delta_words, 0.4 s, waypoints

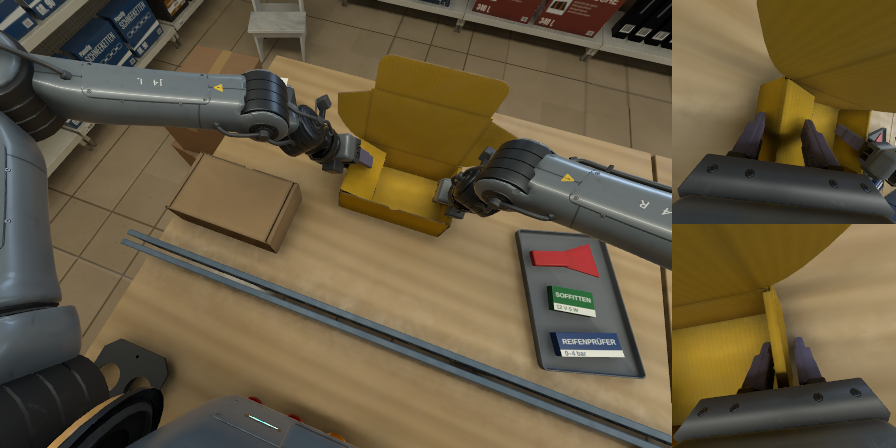R 272 579 290, 13 91 38, 95 0 -32, 30. L 51 530 366, 55 80 26, 83 -48 -30, 51. Base. Camera 1466, 0 93 36, 100 0 0

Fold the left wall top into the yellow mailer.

R down 6 tipaway 1 tipright 1 L right 6 down 12 near 4 tipaway 6 tipleft 18 close 19 B500500500
